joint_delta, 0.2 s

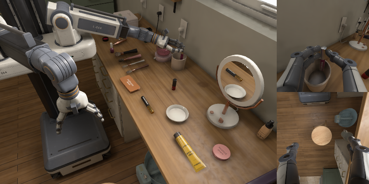R joints -26 97 213 0 -97 -64, 615 107 958, 0 0 -100, 0 100 0, 126, tips 0 -75 146, 12 74 147, -12 74 147. L joints 81 69 26 97 -33 -17, 278 757 906, 66 72 -23, 74 -68 0, 11, tips 0 16 145, 12 -13 146, -12 -12 146. Torso joints 614. Camera 1086 130 1510, -66 29 -69, 41 91 -2

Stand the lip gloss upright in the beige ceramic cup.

L487456509596525404489t500495498i500505498m500504499
